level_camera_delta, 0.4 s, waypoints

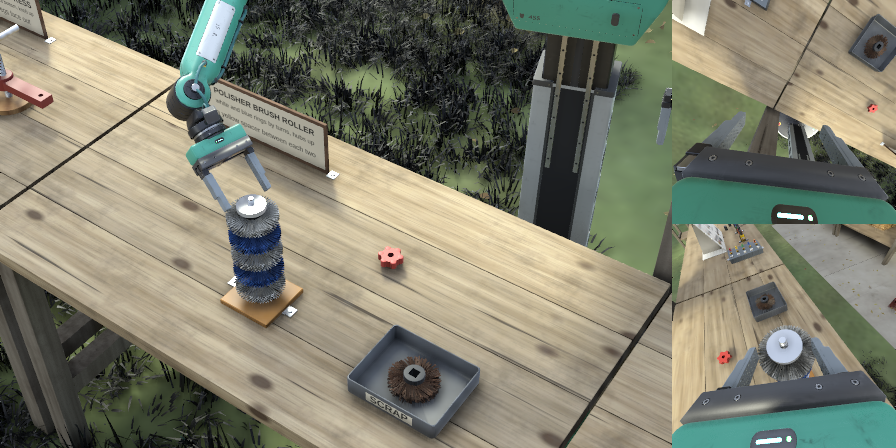R -206 1254 1434, 49 61 -62, -78 0 -62, 78. L 544 1033 1280, 0 100 0, -95 0 32, 110. Camera 1518, -2 68 73, 100 3 0

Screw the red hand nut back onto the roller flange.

R510480570508491511500 L500500501500500500500
